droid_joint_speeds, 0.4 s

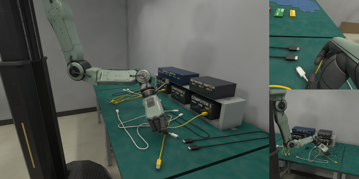R joints 16 7 84 -36 -70 101, 570 -257 834, 40 -6 -91, -22 -97 -4, 14, tips 22 33 129, 23 80 130, 8 52 89, -13 48 80. Torso joints 758. Base. Camera 392 -838 1211, 6 95 -30, 100 -7 -2

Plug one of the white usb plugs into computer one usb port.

[-0.19, 0.35, -0.49, -0.18, -0.50, 0.81, 0.89, 0.000, 0.003, 0.002, 0.000, -0.005, 0.003, 0.000, 0.002, 0.001, 0.000, 0.000, 0.003, 0.000, 0.000, 0.000, 0.000]
